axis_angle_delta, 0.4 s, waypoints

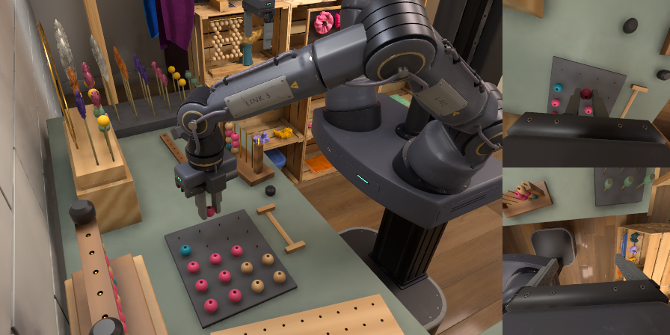R 230 -402 252, 0 0 -100, 0 -100 0, 110. L 559 35 80, 0 0 -100, -99 -17 0, 21. Base. Camera 737 580 612, -36 -72 -60, -90 44 1

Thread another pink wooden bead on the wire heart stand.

right position: 0.0 0.0 0.0; rotation: 0.18 0.98 0.00 0.4
left position: -5.3 -8.5 3.0; rotation: -0.25 0.39 -0.89 0.4; gripper: 1.5
base: 0.0 0.0 0.0
